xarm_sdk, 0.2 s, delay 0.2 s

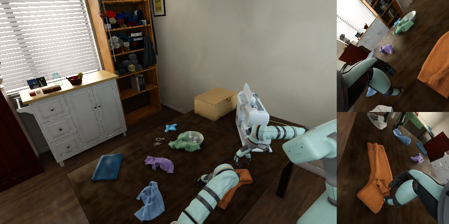R 532 -93 98, -11 -16 -98, 56 81 -20, 25, tips 13 21 105, 18 59 105, 4 58 105. L 509 190 119, 0 1 -100, -100 -9 0, 35, tips 13 -16 104, 18 -63 106, 3 -63 105. Base. Camera 84 600 845, 77 -44 -47, -54 -84 -8
right.set_servo_cartesian([531.9, -93.4, 98.1, -168.7, 0.0, 145.4])
right.set_gripper_position(265)
right.move_thumb(12.5, 20.6, 104.6)
right.move_index(18.0, 58.5, 104.9)
right.move_middle(3.6, 58.0, 105.2)
left.set_servo_cartesian([509.1, 189.8, 118.6, -179.8, 0.4, -84.8])
left.set_gripper_position(370)
left.move_thumb(12.7, -15.6, 104.3)
left.move_index(17.8, -63.2, 105.7)
left.move_middle(3.3, -63.3, 105.2)
base.move(0.0, 0.0, 0.0)

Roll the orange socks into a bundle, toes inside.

right.set_servo_cartesian([510.1, -139.1, 103.3, -174.7, -0.1, 145.4])
right.set_gripper_position(263)
right.move_thumb(12.5, 20.7, 104.6)
right.move_index(17.9, 59.3, 104.8)
right.move_middle(3.7, 57.8, 105.2)
left.set_servo_cartesian([508.9, 189.1, 118.8, -179.8, 0.5, -84.8])
left.move_thumb(12.6, -15.7, 104.3)
left.move_index(17.9, -63.8, 105.1)
left.move_middle(3.3, -63.8, 105.1)
base.move(0.2, 0.0, 0.0)
